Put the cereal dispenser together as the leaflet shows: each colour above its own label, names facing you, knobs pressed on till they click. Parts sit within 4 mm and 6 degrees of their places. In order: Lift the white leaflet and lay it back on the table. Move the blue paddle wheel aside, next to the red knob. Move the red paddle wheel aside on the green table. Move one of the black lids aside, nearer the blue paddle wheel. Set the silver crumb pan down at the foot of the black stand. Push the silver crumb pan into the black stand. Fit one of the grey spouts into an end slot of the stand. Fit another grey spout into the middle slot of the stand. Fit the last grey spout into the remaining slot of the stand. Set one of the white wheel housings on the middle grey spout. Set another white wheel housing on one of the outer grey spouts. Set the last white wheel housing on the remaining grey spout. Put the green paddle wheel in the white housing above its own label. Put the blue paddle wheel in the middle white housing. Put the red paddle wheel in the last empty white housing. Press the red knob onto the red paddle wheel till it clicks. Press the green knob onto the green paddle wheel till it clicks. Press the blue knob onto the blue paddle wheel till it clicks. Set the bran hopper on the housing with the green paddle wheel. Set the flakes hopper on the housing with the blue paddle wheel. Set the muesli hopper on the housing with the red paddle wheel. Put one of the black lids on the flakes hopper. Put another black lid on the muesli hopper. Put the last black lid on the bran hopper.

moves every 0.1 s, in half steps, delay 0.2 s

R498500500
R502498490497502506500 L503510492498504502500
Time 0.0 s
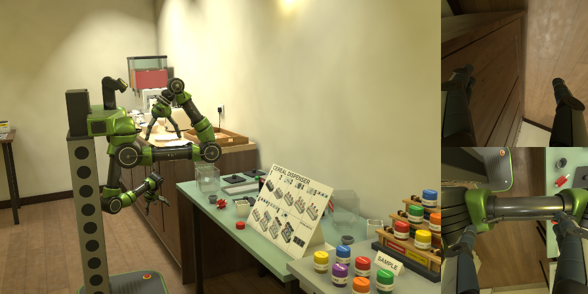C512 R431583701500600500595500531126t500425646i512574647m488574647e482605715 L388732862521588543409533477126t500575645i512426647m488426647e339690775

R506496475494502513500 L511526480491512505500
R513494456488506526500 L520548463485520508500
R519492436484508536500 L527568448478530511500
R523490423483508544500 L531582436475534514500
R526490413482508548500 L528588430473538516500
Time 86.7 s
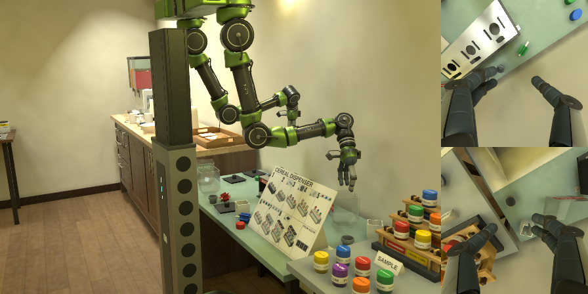C512 R618625623500600500495500600056t500463646i512537647m488536647e531572634 L591604779500600500528500596057t500538646i512463647m488463647e504566742

R498610493
R498616493
R495616494
R493610494
R493594494
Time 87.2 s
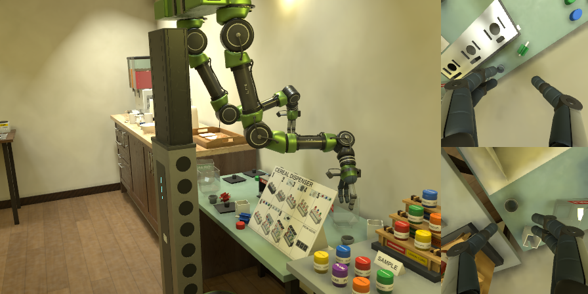C512 R618648622500600500496500600056t500463646i512537647m488536647e533572634 L591604779500600500528500596057t500538646i512463647m488463647e504566742

R495574496
R495556496
R496544499
R496528499
R498514501
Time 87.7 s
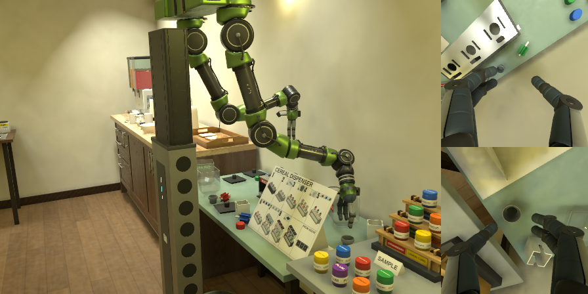C512 R617662621500600500496500600056t500463646i512537647m488536647e537571634 L591604779500600500528500596057t500538646i512463647m488463647e504566742

R498504501500502500500
R498500501
hold
hold
R499514496
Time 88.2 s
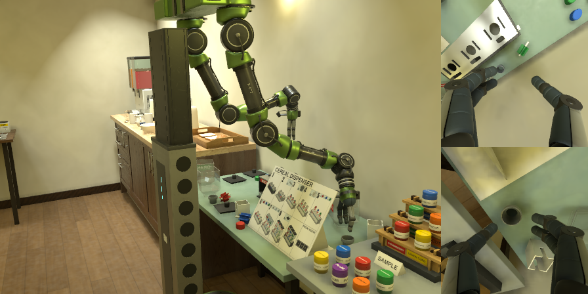C512 R617663621500600500497500600056t500463646i512537647m488536647e538570635 L591604779500600500528500596057t500538646i512463647m488463647e504566742

R503528490
R503544488
R506552487501502498500
R503552490
R502546494t500504500i500496500m500495500
R498534499t500505500i500495500
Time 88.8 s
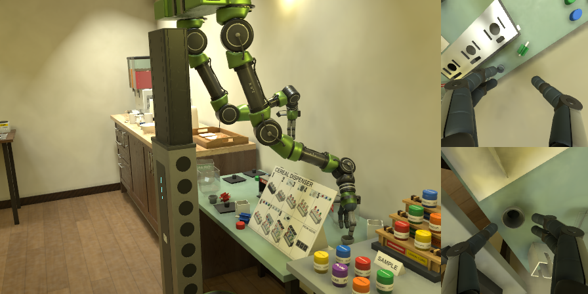C512 R618670619500600500497500600056t500463646i512537647m488536647e545569634 L591604779500600500528500596057t500538646i512463647m488463647e504566742

R498522499t500505500i500495500m500494500
Rt500505500i500495500m500494500
Rt500505500i500495500m500494500
Rt500501500i500495500m500499500
Rt500505499i500497499m500496499
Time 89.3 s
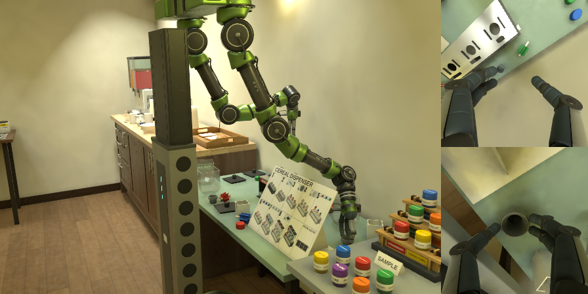C512 R619676619500600500498500600045t500468646i512531647m488530647e549567634 L591604779500600500528500596057t500538646i512463647m488463647e504566742

Rt500513496i500491498m500490497
Rt500522493i500485496m500484495
R498494501t500522493i500483496m500482495
R498474501t500521493i500482495
R494448505499496502500t500521494
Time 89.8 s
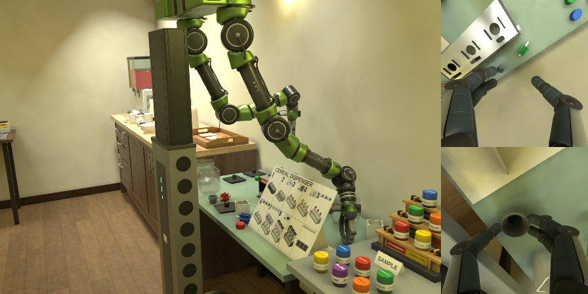C512 R619676619500600500498500600041t500470645i512530647m488529647e549567634 L591604779500600500528500596057t500538646i512463647m488463647e504566742

R487424517500486506500
R478412533499474512500m500481495
R466414550499464516500
R460420563499458518500
R454430576501456519500
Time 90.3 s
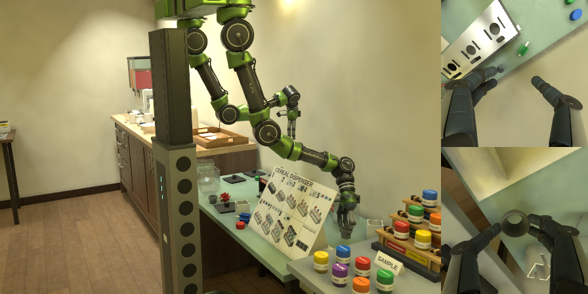C512 R616663623496600499487500599041t500471644i512530647m488529647e538571635 L591604779500600500528500596057t500538646i512463647m488463647e504566742

R449434587501456519500
R446440597501454517500
R443442606502454513500
R444444613503454509500
R446448620507456504500
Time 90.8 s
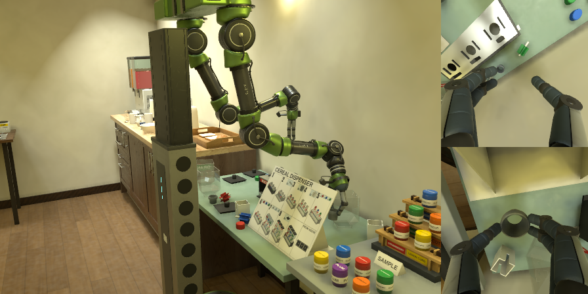C512 R607651639485599496459497591041t500471644i512530647m488529647e527573636 L591604779500600500528500596057t500538646i512463647m488463647e504566742

R448452624509456498500
R452456628512456493500
R459460632514456489500
R462464635514456488500
R470468637514458488500
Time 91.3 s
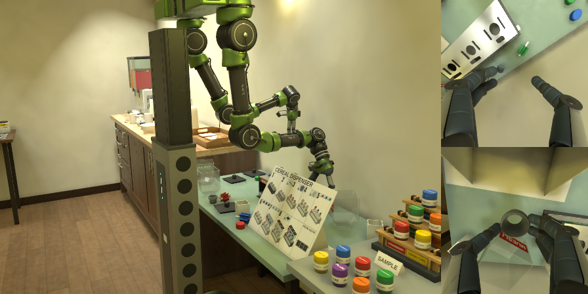C512 R598642663487599497434494574041t500471644i512530647m488529647e518574636 L591604779500600500528500596057t500538646i512463647m488463647e504566742

R472472638512458487500
R477478639510458488500
R479484640508458488500
R485498635503458488500
R489512620500462492500
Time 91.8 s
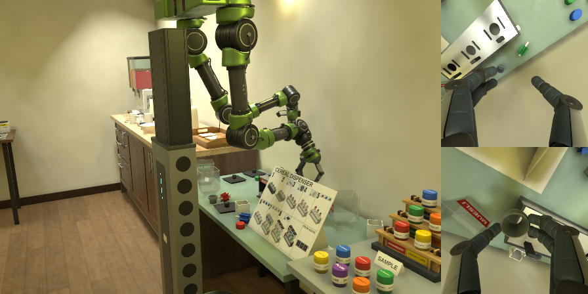C512 R593637689496600501415496552041t500471644i512530647m488529647e519573638 L591604779500600500528500596057t500538646i512463647m488463647e504566742

R493524588498470493500
R497532553
R497528524501490498500
R497522510
R498514501
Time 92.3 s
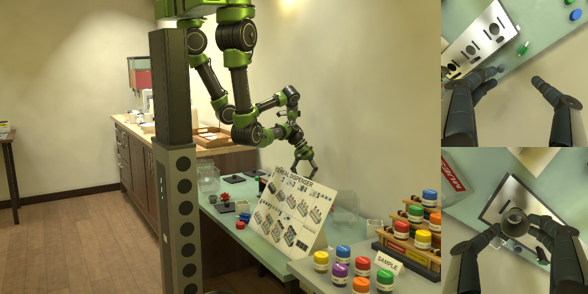C512 R592641706500600499407500536041t500471644i512530647m488529647e523573645 L591604779500600500528500596057t500538646i512463647m488463647e504566742

R498510499
hold
hold
hold
hold
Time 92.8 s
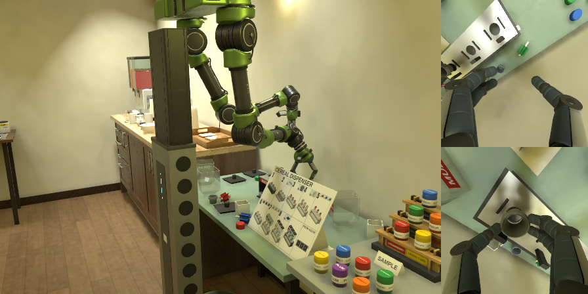C512 R592643706500600500406500535041t500471644i512530647m488529647e523573645 L591604779500600500528500596057t500538646i512463647m488463647e504566742

hold
hold
R499500498
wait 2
R500504494514500496500
R500508492525500493500
R499512489532500491500
R497512489530500490500
R495514488
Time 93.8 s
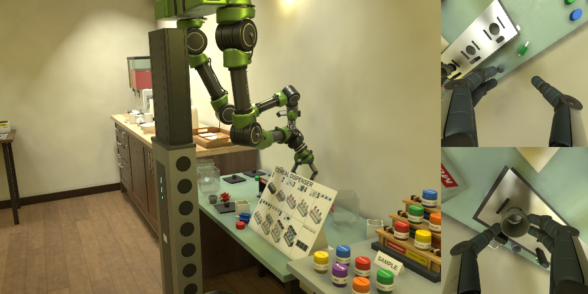C512 R592644706503600509406499535041t500471644i512530647m488529647e520573641 L591604779500600500528500596057t500538646i512463647m488463647e504566742

R495512490
R495512490
R498512493498500501500
R499516502486500506500
R502520509474502509500
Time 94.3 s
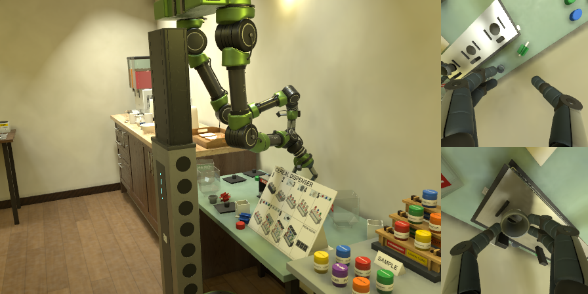C512 R592647704505598518406499535041t500471644i512530647m488529647e517574636 L591604779500600500528500596057t500538646i512463647m488463647e504566742

R503522511472500510500
R502520509477500508500
R501514504
R499506502493500502500
hold
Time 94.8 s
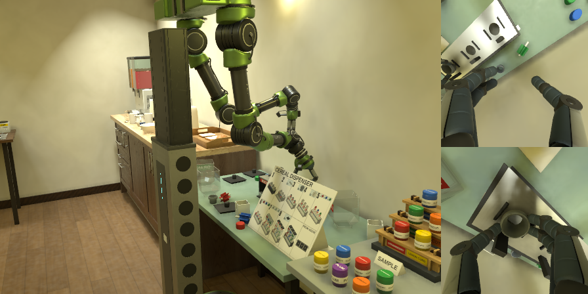C512 R592651706500600504406499535041t500471644i512530647m488529647e523573644 L591604780500600500528500596057t500538646i512463647m488463647e504566742

hold
hold
hold
Rt500515496i500486496m500486496
Rt500505499i500495499m500495499
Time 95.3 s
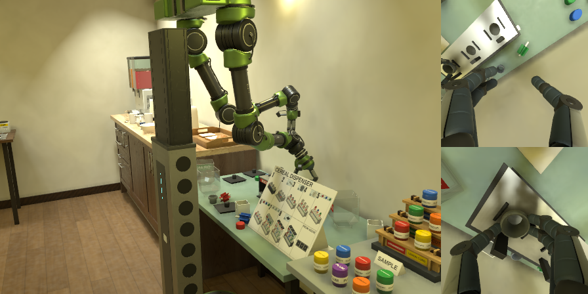C512 R592651706500600503406499535041t500471644i512530647m488529647e524572645 L591604779500600500528500596057t500538646i512463647m488463647e504566742

Rt500499500i500501500m500501500
Rt500498500i500502500m500502500
Rt500497500i500503500m500503500
Rt500496500i500504500m500504500
Rt500496500i500504500m500505500
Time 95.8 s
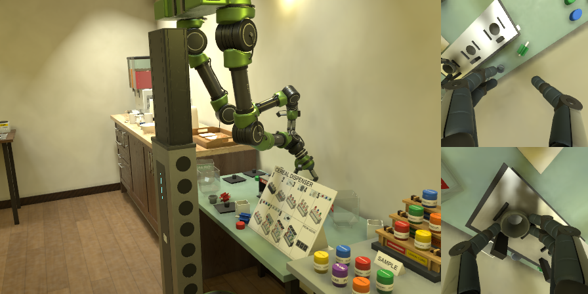C512 R592651706500600503406499535047t500468645i512532647m488531647e524572645 L591604779500600500528500596057t500538646i512463647m488463647e504566742

Rt500497501
R499494498i500501500m500502500
R500474494500504500500
R505450485504508499500
R513430462510518495500
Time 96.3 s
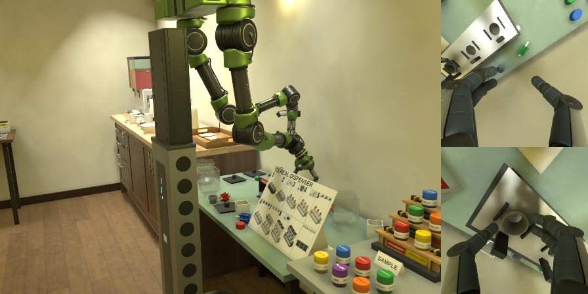C512 R592650706500600503406499535054t500464645i512535647m488535647e524572645 L591604779500600500528500596057t500538646i512463647m488463647e504566742

R525422438515528492500
R536424415517536491500
R546430401515542490500t500496500i500504500m500504500
R555436391513546491500t500494500i500506500m500506500
R563442387509548492500
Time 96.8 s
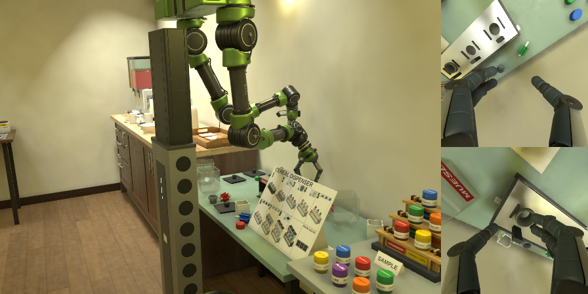C512 R597637695505599511414499551056t500463646i512536647m488536647e518573637 L591604779500600500528500596057t500538646i512463647m488463647e504566742

R567444388506550493500
R568448389504550495500
R570448391502550494500
R570450391501550496500
R570450391499550496500
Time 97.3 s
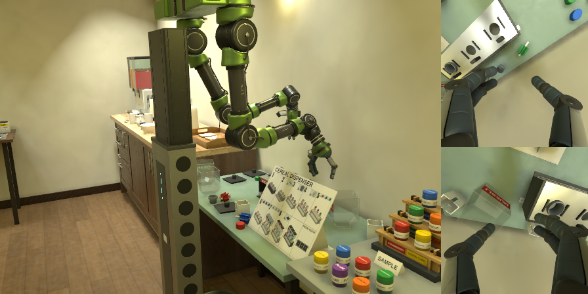C512 R611626674513598513435498576066t500458646i512541647m488541647e518574635 L591604779500600500528500596057t500538646i512463647m488463647e504566742

R569450393499550496500
R569450393499550496500
R570450391499550496500
R568450391499550496500
R567450393497548495500
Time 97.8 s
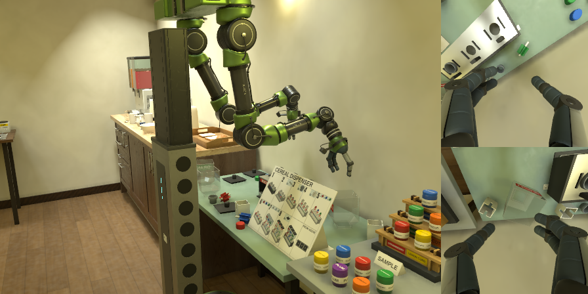C512 R625617653519598508463499593066t500458646i512541647m488541647e526573637 L591604779500600500528500596057t500538646i512463647m488463647e504566742

R567450395497548495500
R567450395497548495500
R567450393500550494500
R567450395500548494500
R559454405500544494500
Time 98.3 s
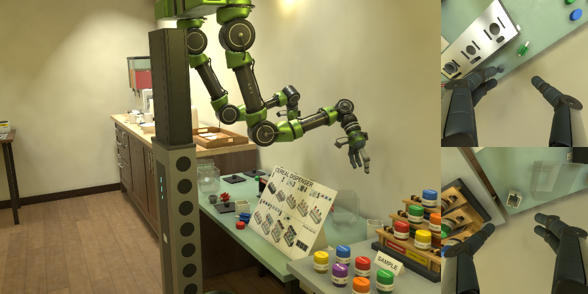C512 R638608633523597501495500600066t500458646i512541647m488541647e540570637 L591604779500600500528500596057t500538646i512463647m488463647e504566742

R548462422499536496500
R529474450
hold
R503492490
R499496498500502500500
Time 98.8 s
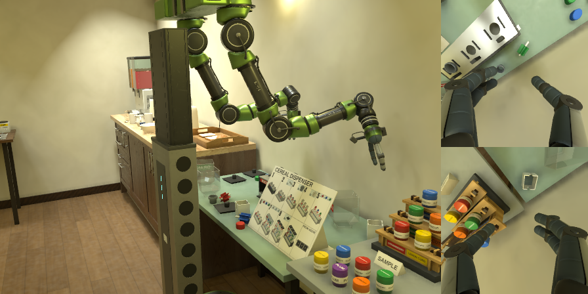C512 R648602618526597496517500599066t500458646i512541647m488541647e551566635 L591604779500600500528500596057t500538646i512463647m488463647e504566742

hold
hold
hold
R498506501e502506501 L498506499e504506501
R498520501e502520501 L498520499e504520501
R498538501e502538501 L496538501e502538501
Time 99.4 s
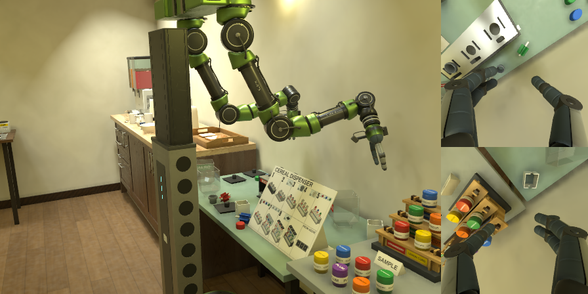C512 R648602618525597495518500598066t500458646i512541647m488541647e552566635 L591604779500600500528500596057t500538646i512463647m488463647e504566742

R496554501e502550501 L496556501e502550501
R498566501e500556500 L498566501e500556500
R498564501e500558500 L498566499e502556501
R498562499e502558501 L498564499e502556501
R498558499e502558501 L498558499e502558501
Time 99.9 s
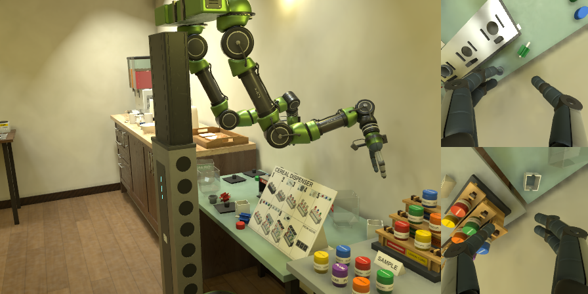C512 R648612618525597495518500598066t500458646i512541647m488541647e552575635 L591614779500600500528500596057t500538646i512463647m488463647e503575742

R496558499e502558501 L498558501e504558501
R496554501e502558501 L498554501e504558501
R498554501e502558501 L498556501e504558501
R498554501e504558501 L498556501e504558501
R498552499e504558501 L498554501e504558501
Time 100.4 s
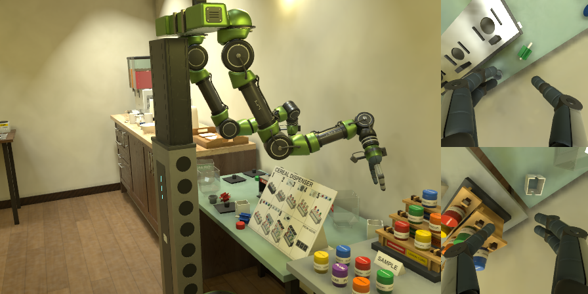C512 R648623618525597495518500598066t500458646i512541647m488541647e551586635 L591625779500600500528500596057t500538646i512463647m488463647e503586742

R498544499e506556502 L496544499e506556502
L496528499
hold
hold
L498500501
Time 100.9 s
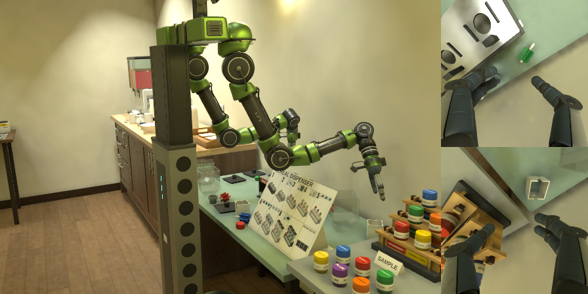C512 R648631618526597495518500598066t500458646i512541647m488541647e552595635 L591633779500600500528500596057t500538646i512463647m488463647e503595742

hold
hold
R498500501 L511514483498504499500
L527528464496510501500
L545544440495516503500
L555556427493522502500
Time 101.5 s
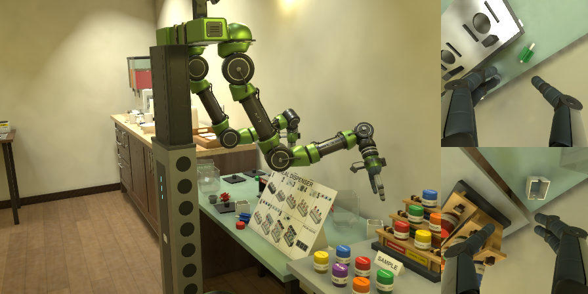C512 R648631618525597495518500598066t500458646i512541647m488541647e552595635 L592634778500600500528500596057t500538646i512463647m488463647e504595742

L560564416496524501500
L564570412496528499500
L562578416499530498500
L558582423503534497500
L545580440506530495500
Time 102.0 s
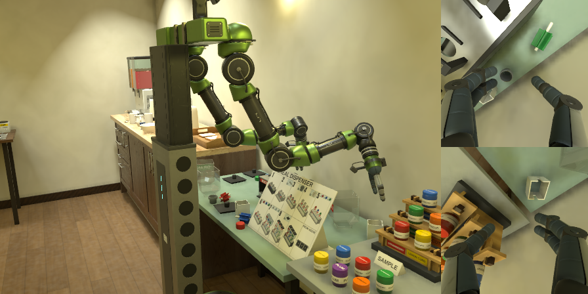C512 R648631618525597495518500598066t500458646i512541647m488541647e552595635 L603646764498600497542504591057t500538646i512463647m488463647e511592738

L531572459506526495500
L515560477
L507548492
L501532496501504498500
hold
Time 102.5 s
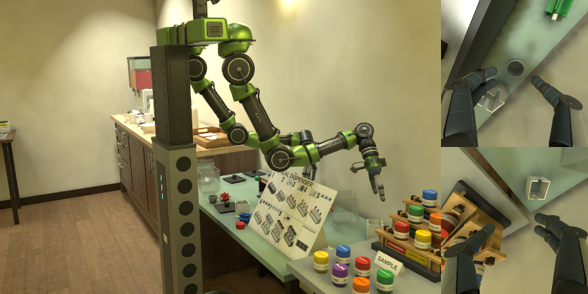C512 R648631618525597495518500598066t500458646i512541647m488541647e552595635 L611660754499600500557501582057t500538646i512463647m488463647e515590735

hold
hold
hold
L501522502
L508546502
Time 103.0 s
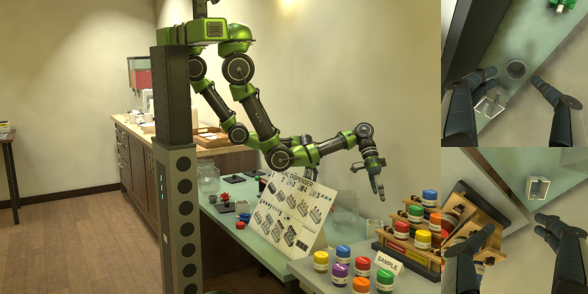C512 R648631618525597495518500598066t500458646i512541647m488541647e552595635 L611663754500600500558500581057t500538646i512463647m488463647e516590735

L508564502500502500500
L508566502t500496500i500504500m500504500
L502552501t500495500i500505500m500505500
L500532500t500495500i500505500m500505500
Lt500495500i500505500m500505500
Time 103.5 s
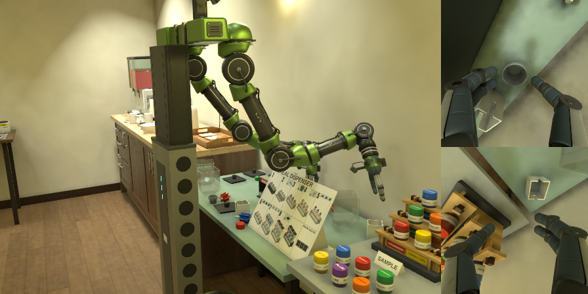C512 R648631618525597495518500598066t500458646i512541647m488541647e552595635 L613674754500600500559500581052t500535646i512466647m488466647e522586736

Lt500495500i500505500m500505500
Lt500495500i500505500m500505500
Lt500499500i500501500m500501500
Lt500491498i500506499m500506499
Lt500483495i500513497m500512497
L498496501t500477492i500518495m500517495
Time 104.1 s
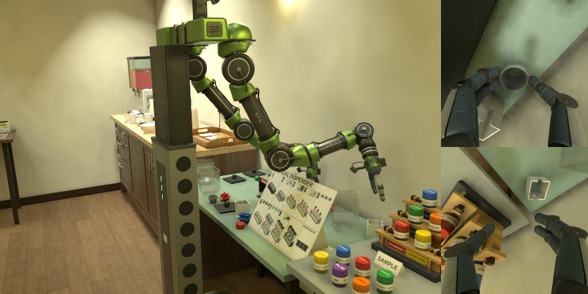C512 R648631618525597495518500598066t500458646i512541647m488541647e552595635 L613675754500600500559500581045t500532646i512469647m488470647e523585736

L498476501t500479493
L495448503498498499500t500479493i500519495m500518495
L486416504494492500500
L479388508489486501500
L467374511484482504500
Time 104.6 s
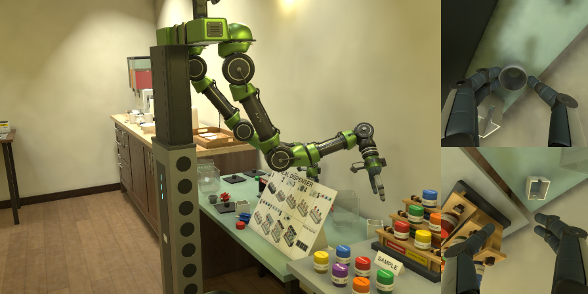C512 R648631618525597495518500598066t500458646i512541647m488541647e552595635 L613672754500600500559500581041t500529645i512470647m488471647e520587736

L459366513482482505500
L447366509479484506500
L438370507479486506500
L424380496481486507500
L413390485483488508500
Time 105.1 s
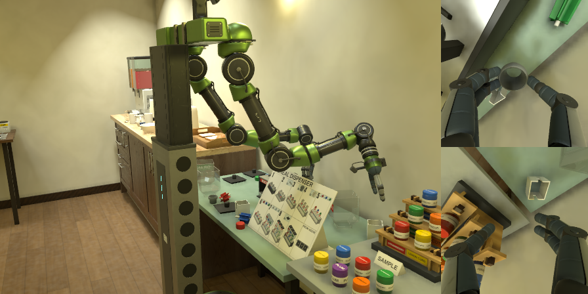C512 R648631618525597495518500598066t500458646i512541647m488541647e552595635 L605645756499599488548511587041t500529645i512470647m488471647e511592738

L401410467490488505500
L396434450496488505500
L398468430508488502500
L406504418519488499500
L428540418528490498500
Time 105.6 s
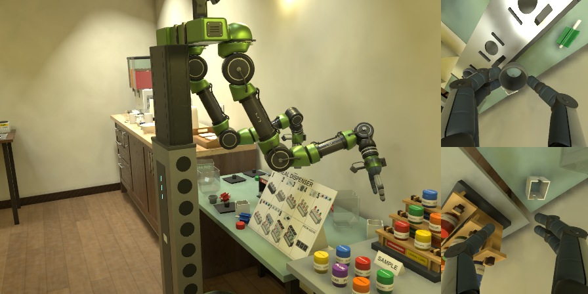C512 R648631618525597495518500598066t500458646i512541647m488541647e552595635 L590629751497598482541518589041t500529645i512470647m488471647e500597736

L453564428530490496500
L475568451524492497500
L488562471515496498500
L495544488
L497530497
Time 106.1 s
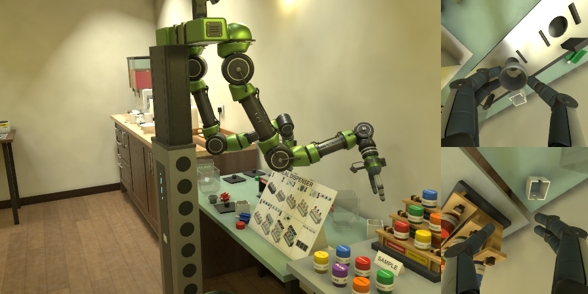C512 R648631618525597495518500598066t500458646i512541647m488541647e552595635 L578638737500600498535502594041t500529645i512470647m488471647e488601731

L496516499
L496508501
L498504499
L498502501
hold
